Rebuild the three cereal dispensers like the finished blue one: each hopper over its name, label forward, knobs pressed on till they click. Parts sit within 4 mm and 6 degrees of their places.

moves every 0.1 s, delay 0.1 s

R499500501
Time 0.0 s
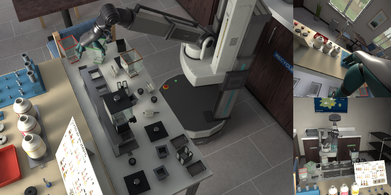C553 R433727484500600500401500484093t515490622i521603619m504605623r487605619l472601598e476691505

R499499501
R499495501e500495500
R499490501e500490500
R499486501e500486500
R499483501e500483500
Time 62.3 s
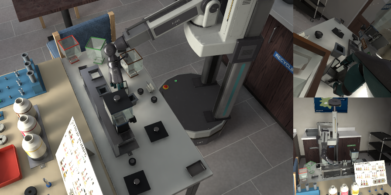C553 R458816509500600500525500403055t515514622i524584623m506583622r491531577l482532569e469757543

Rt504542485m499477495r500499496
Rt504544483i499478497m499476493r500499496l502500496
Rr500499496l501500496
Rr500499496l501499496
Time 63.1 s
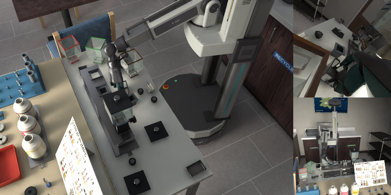C553 R459815509500600500525500403052t516515622i524582623m507582623r492528568l483530559e469757543

R500475500500506500500t501517496i499493500m499490498r500500496
R502464497500513500500m500490498
R503457493500520500500t501523495i500490500m500487498r500500497l500501500
R503455491500525500500t502530491i500486499m500484496
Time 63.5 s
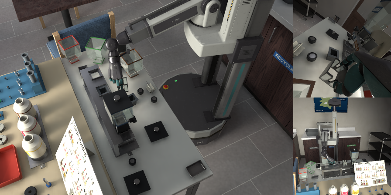C553 R459804508500600501512501401053t516514622i523583623m506582623r492528565l484531557e473748543

R501455490500527500500t503536488i499483499m500480495
R497456489500528500500t503539487i499482499m499479495
R493457489500529500500t503538487m499480495
R487460488500530500500t503536488i499483498m499481495
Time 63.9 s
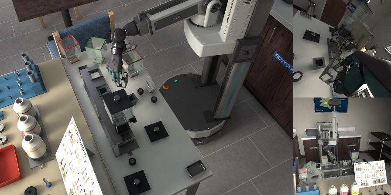C553 R459782502501600501466502406052t516515622i524582623m506581623r492528564l483531556e486728540

R480463487500531500500t503534489i499484499
R472472484500531500500t502533490i499485499m499482496
R467481481501531500500t502530492i499487500m499484497
R464495480501529500500t501527493i499489500m500486497
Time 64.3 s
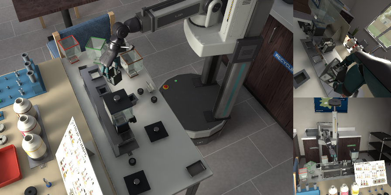C553 R450770496502600501432502427052t516515622i524582623m506581623r492528564l483531556e487719533

R465508480500526500500t501525493
R475517486500519500500t501528492i499488499m500485497
R486520493500512501500t502530491i499486499m499484496
R494514498500506501500
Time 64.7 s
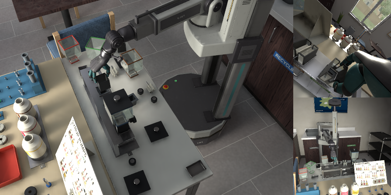C553 R437775489503600501411503455052t516515622i524582623m506582623r492528564l483531556e480722518

Rt502529492i499487499
Rt501527493i499488500m500485497
Rt501525493m500486497
R500501501t501523495i500490500m500487498
R499506501501499500500t501526493i499488499m499486497
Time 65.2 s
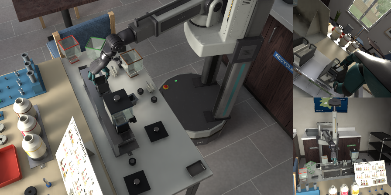C553 R437776489502600501410502457052t516515622i523583623m506582623r492528564l483531556e480723517

R499510501t501529492i499487499m499484496
R499512501500499500500
R499510501t501527493m500485497
R499506501t501526493i500489500
